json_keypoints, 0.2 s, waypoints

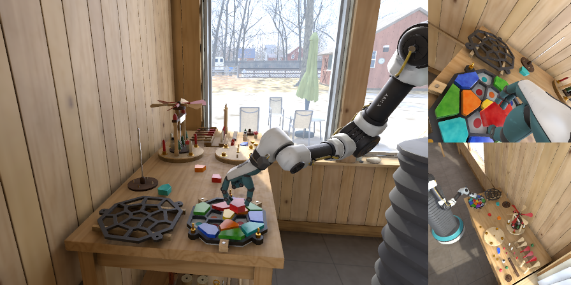R 367 -434 77, 0 0 -100, 74 -67 0, 38, tips 14 18 124, 24 72 125, 6 69 125, -10 42 56, -22 42 51. Base. Camera 725 220 489, -38 -88 -29, -92 39 0
{"arm": {"points": [367.5, -433.5, 196.7, 345.8, -414.3, 76.7, 388.5, -453.1, 76.7], "thumb": [14.5, 18.1, 124.2], "index": [23.9, 72.1, 125.4], "middle": [5.8, 69.5, 124.8], "ring": [-9.8, 42.5, 56.3], "little": [-21.8, 41.7, 51.3]}, "base": [0.0, 0.0, 0.000]}

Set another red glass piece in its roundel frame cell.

{"arm": {"points": [366.3, -417.9, 181.8, 349.8, -404.4, 61.8, 382.0, -432.7, 61.8], "thumb": [15.7, 33.8, 121.5], "index": [22.7, 63.6, 123.7], "middle": [6.3, 63.9, 123.3], "ring": [-9.9, 42.6, 56.1], "little": [-21.3, 41.2, 51.7]}, "base": [-0.1, 0.2, 0.000]}
